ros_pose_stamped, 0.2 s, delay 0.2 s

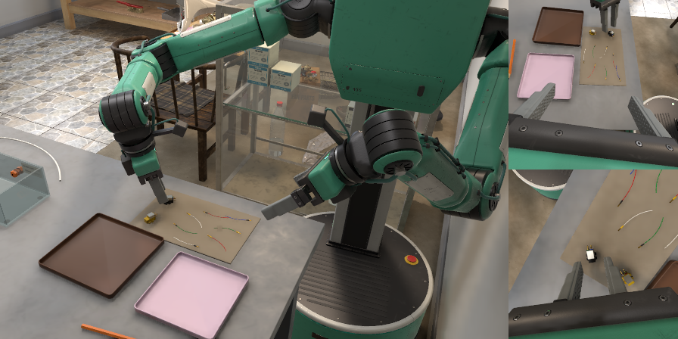R 534 -428 36, -16 21 -96, 81 59 0, 32. L 626 -132 175, -11 -69 -71, -98 21 -6, 110. Camera 1241 -13 643, -80 -23 -56, -31 95 5
right_pose: {position: {x: 0.5344, y: -0.4277, z: 0.0356}, orientation: {x: -0.449, y: -0.883, z: -0.060, w: 0.120}}
right_gripper: {position: 0.0319}
left_pose: {position: {x: 0.6258, y: -0.1325, z: 0.1752}, orientation: {x: 0.574, y: -0.726, z: 0.258, w: 0.277}}
left_gripper: {position: 0.1100}

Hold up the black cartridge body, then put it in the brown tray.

right_pose: {position: {x: 0.5317, y: -0.4269, z: 0.0176}, orientation: {x: -0.453, y: -0.882, z: -0.060, w: 0.116}}
left_pose: {position: {x: 0.6259, y: -0.1325, z: 0.1752}, orientation: {x: 0.574, y: -0.726, z: 0.258, w: 0.277}}
